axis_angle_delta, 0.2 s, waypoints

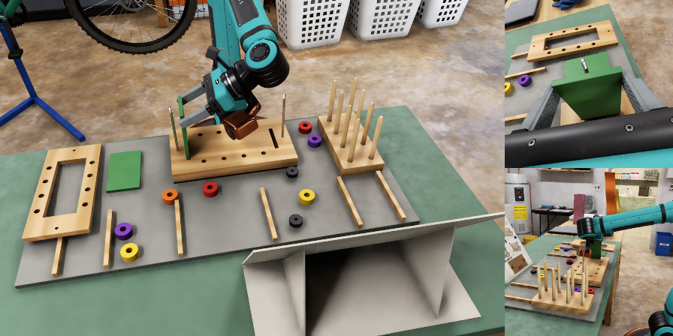R 486 -107 162, 12 -88 -45, -99 -13 0, 79. Camera 1290 28 749, -72 2 -70, 4 100 -1

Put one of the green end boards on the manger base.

position: 0.0 0.0 -2.2; rotation: 0.93 0.31 -0.19 0.3; gripper: 6.9
